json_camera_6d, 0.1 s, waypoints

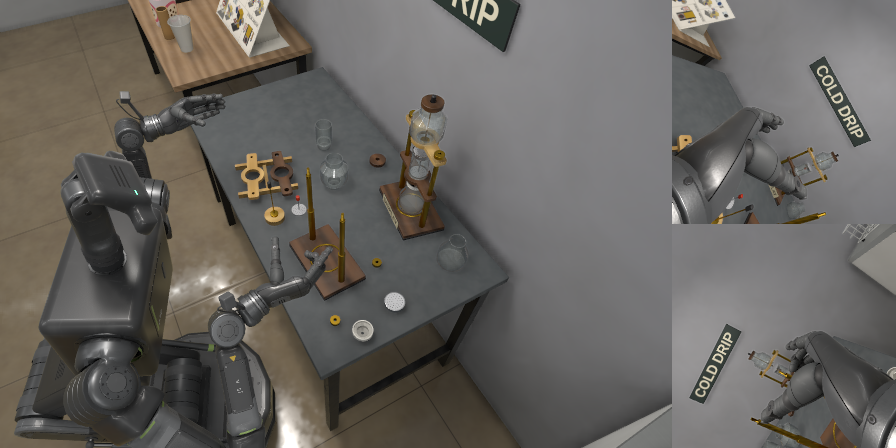R -73 49 952, 22 -87 45, 97 19 -13, 81, tips 15 -12 123, 17 106 124, 4 62 110, -12 63 114, -26 77 109. L -335 -303 1201, 97 10 -22, -22 73 -65, 96, tips 15 12 123, 21 -106 124, 4 -106 125, -13 -107 122, -28 -104 102. Base. Camera 1138, 0 -61 -79
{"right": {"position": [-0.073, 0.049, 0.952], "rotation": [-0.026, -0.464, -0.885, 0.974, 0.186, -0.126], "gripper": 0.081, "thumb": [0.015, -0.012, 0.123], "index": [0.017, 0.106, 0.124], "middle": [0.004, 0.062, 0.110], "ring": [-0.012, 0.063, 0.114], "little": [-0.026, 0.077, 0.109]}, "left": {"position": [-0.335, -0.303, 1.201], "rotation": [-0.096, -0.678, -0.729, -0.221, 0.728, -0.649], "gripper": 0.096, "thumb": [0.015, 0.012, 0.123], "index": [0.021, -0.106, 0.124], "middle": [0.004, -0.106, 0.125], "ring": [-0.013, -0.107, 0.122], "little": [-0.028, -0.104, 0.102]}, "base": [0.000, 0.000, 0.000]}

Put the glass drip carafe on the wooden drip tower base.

{"right": {"position": [-0.073, 0.049, 0.952], "rotation": [-0.026, -0.463, -0.886, 0.975, 0.186, -0.126], "gripper": 0.071, "thumb": [0.015, -0.012, 0.123], "index": [0.016, 0.106, 0.124], "middle": [0.006, 0.043, 0.079], "ring": [-0.010, 0.039, 0.069], "little": [-0.021, 0.038, 0.064]}, "left": {"position": [-0.336, -0.303, 1.201], "rotation": [-0.095, -0.678, -0.729, -0.221, 0.728, -0.648], "gripper": 0.096, "thumb": [0.015, 0.012, 0.123], "index": [0.021, -0.106, 0.124], "middle": [0.004, -0.106, 0.125], "ring": [-0.013, -0.107, 0.122], "little": [-0.028, -0.104, 0.102]}, "base": [0.000, 0.000, 0.000]}
